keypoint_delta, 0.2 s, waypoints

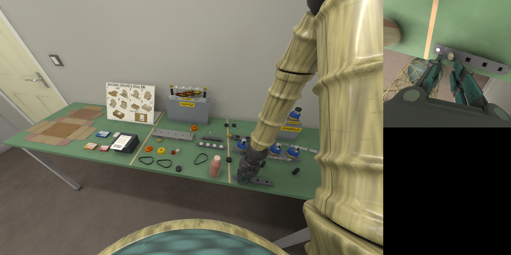R 276 654 347, 1 100 0, 98 -1 -19, 26. Base. Camera 1576, 0 65 76, 100 0 0

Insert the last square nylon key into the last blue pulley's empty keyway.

R500500500518500495481501502 B500500500
